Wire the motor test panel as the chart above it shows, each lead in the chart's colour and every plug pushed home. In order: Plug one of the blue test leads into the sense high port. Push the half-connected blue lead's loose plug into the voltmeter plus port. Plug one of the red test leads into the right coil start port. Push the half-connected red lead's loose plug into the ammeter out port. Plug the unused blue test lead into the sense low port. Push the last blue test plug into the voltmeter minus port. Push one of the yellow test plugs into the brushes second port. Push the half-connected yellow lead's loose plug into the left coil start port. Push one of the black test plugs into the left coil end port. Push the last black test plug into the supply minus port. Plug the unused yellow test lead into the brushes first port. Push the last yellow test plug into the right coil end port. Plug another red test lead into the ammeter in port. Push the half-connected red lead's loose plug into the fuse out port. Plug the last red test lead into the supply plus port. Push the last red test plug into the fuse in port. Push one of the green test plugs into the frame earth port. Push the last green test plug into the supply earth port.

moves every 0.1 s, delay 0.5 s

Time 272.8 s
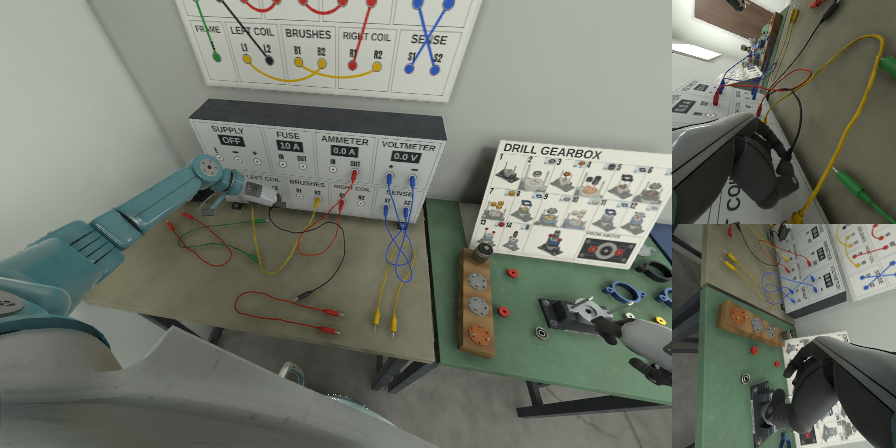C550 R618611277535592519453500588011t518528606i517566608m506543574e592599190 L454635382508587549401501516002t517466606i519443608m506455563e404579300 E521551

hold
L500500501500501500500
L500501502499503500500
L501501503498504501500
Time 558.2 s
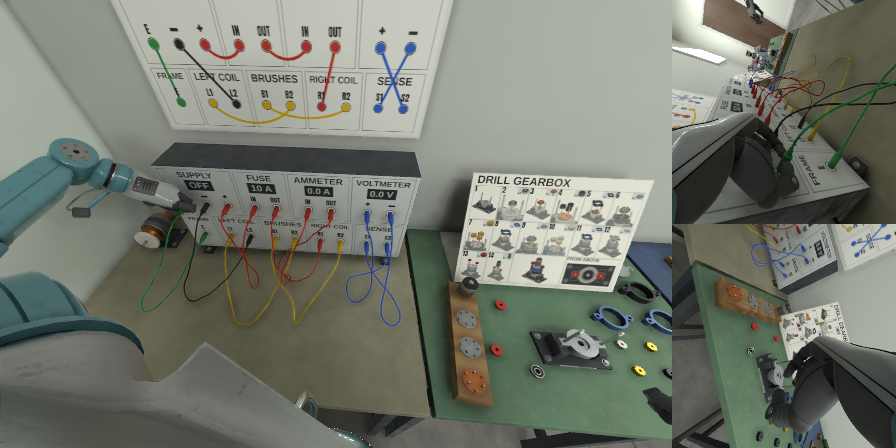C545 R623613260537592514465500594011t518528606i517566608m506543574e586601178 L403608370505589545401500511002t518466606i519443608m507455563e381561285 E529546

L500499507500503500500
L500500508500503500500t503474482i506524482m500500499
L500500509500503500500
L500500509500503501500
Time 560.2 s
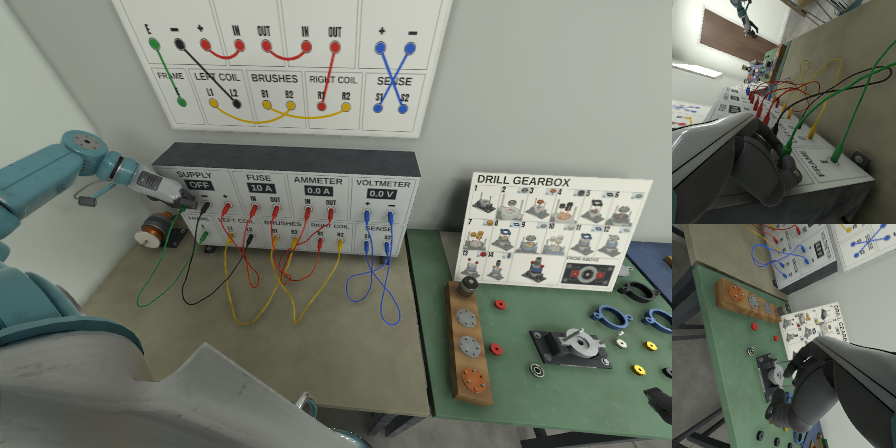C545 R623613260537592514465500594011t518528606i517566608m506543574e586601178 L403609374510589544403500523000t523462604i518443608m507455563e383555294 E529546

hold
hold
L500500500
hold
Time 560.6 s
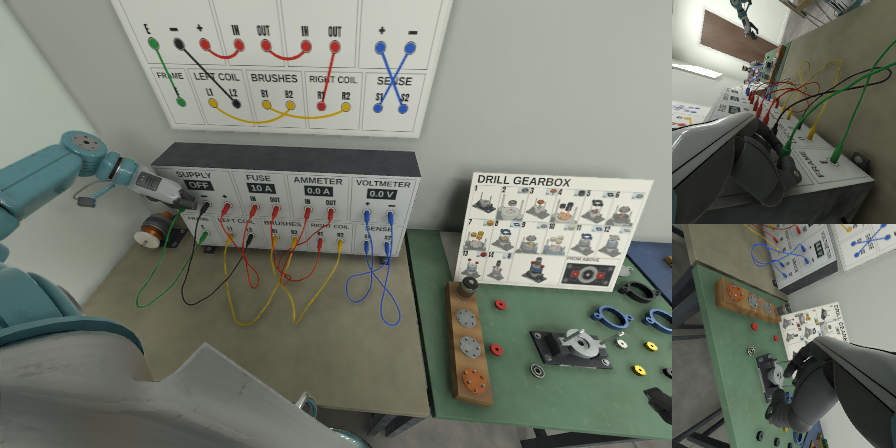C545 R623613260537592514465500594011t518528606i517566608m506543574e586601178 L403609374511590543403500523000t523463604i518443608m507455563e383555294 E529546

hold
hold
L500500502t499484490i504518488
L501498507501499500500t500495498i501506498
L501496511501498500500t500501500i500501500
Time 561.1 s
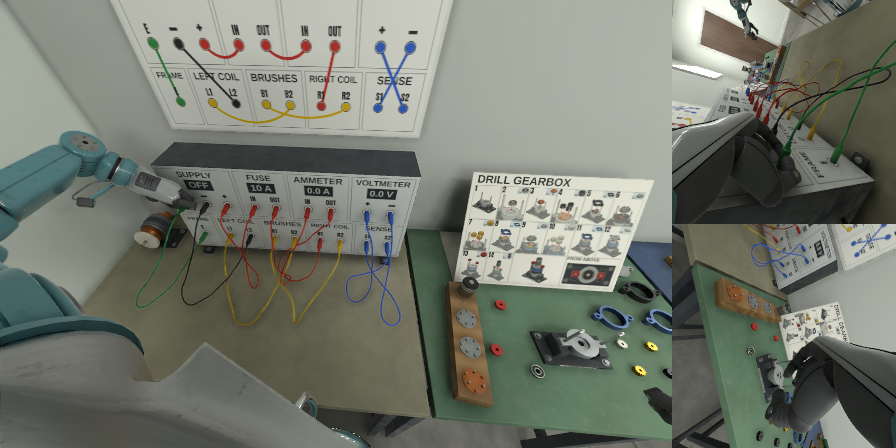C545 R623613260537592514465500594011t518528606i517566608m506543574e586601177 L403609373510590543403500523000t522463604i518443608m507455563e383555293 E529546

L501497511t499501500i500499500
Lt499502500i500499499
Lt499502500i500499499
L500499506t498507502i499494499m501500502
Lt496509503i499493499m501501506
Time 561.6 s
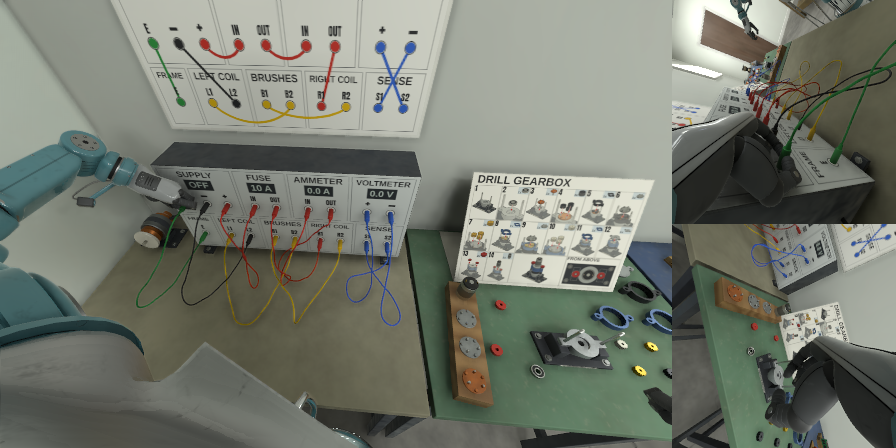C545 R623613260537592514465500594011t518528606i517566608m506543574e586601178 L403608374510590543403500523000t524463604i518442608m507455563e384555295 E529546

Lt494509504m501503508
Lt493507501i500499500m500500510
Lt491506500m500499509
Lt491505500m500498508
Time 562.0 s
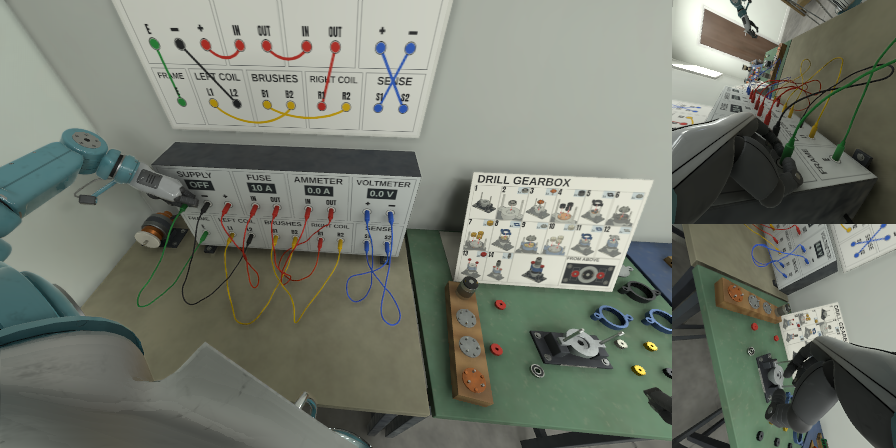C545 R623613260537592514465500594011t518528606i517566608m506543574e586601178 L403608376510589544403500523004t523466604i518439608m506455563e384555295 E529546

L503499507t491503500m500498509
Lm499498509
L503498507t491502499m499497508
L503496505t491501499m499496508
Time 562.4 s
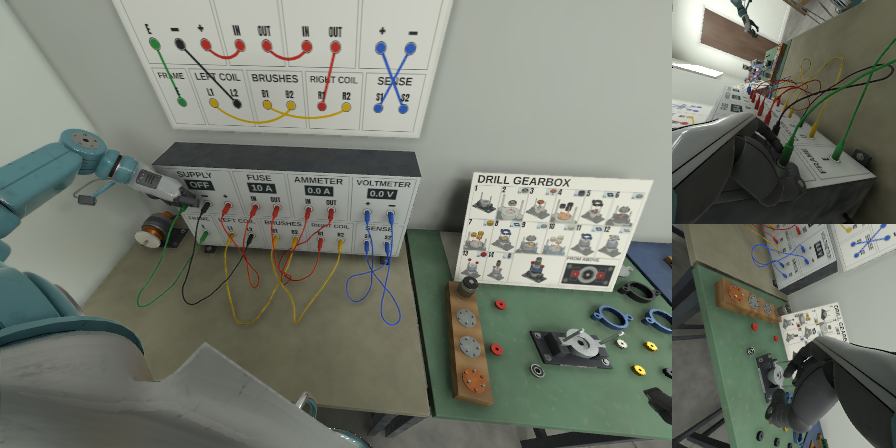C545 R623613260537592514465500594011t518528606i517566608m506543574e586601178 L403608376510589544402500522013t521474607i517434607m507458569e384555295 E529546

L503493500t491501499
L503489488501502500500m499497505
L502486474502502500500t493499499m499498504e494522469
L498485457504501500500t496498500m500500498e493529454
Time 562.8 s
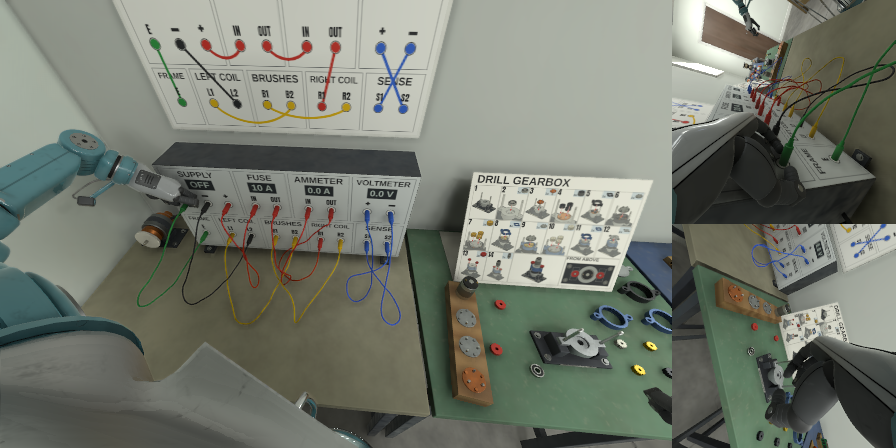C545 R623613260537592514465500594011t518528606i517566608m506543574e586601178 L403608375510589545402501521014t519475606i518434607m507458574e384555295 E529546

L495485445505501499500t504497501m500501496
L494490440504502499500t507497501
L496498439503504499500t506498501m500501497
L496509440501508500500e505514450
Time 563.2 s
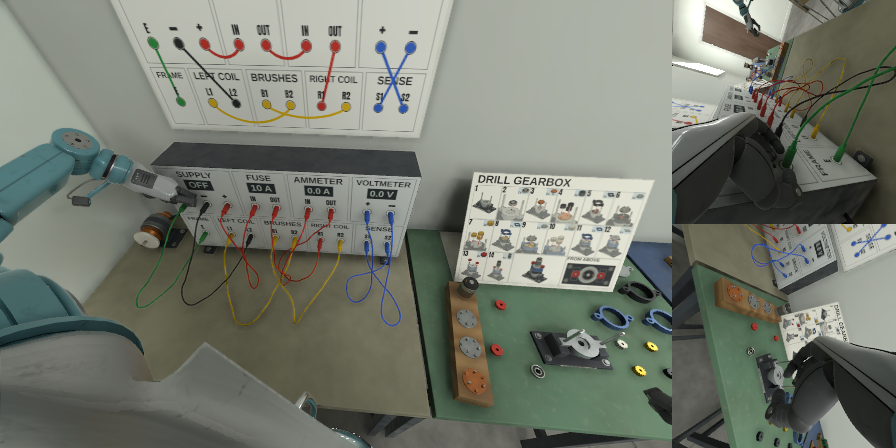C546 R623613260537592514465500594011t518528606i517566608m506543574e586601177 L403605371511588546402501521017t512476605i518434608m506454581e381560285 E529546

L496517442500512500500m500501498e506508456
L496525446499517500500
L497528452499519499500m500501498
L498524465499516499500
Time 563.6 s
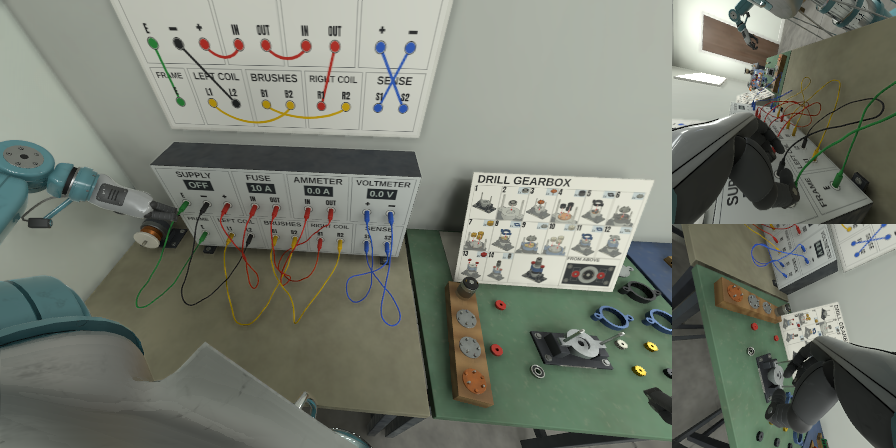C545 R623613260537592514465500594011t518528606i517566608m506543574e586601177 L401599349512585552403500523013t516473606i518434608m506455577e381572262 E529546

L499517477500511500500
L500509489500506500500
L500503496
hold
